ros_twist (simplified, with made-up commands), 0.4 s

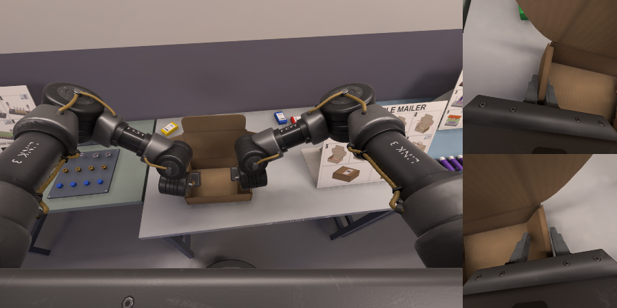R 500 -49 44, 56 4 -83, 7 -100 0, 41. L 477 162 31, 53 3 -85, 6 -100 0, 9. Base. Head 0 54. Camera 121 -1 687, 58 0 -81, 0 -100 0

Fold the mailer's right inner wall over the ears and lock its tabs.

right_twist: {linear: {x: 0.002, y: -0.016, z: -0.009}, angular: {x: -0.17, y: -0.05, z: 0.00}}
right_gripper: {position: 0.029}
left_twist: {linear: {x: 0.000, y: 0.000, z: 0.000}, angular: {x: 0.00, y: 0.00, z: 0.00}}
left_gripper: {position: 0.008}
cmd_vel: {linear: {x: 0.000, y: 0.000}, angular: {z: 0.000}}
head: {pan: 0.00, tilt: 0.00}
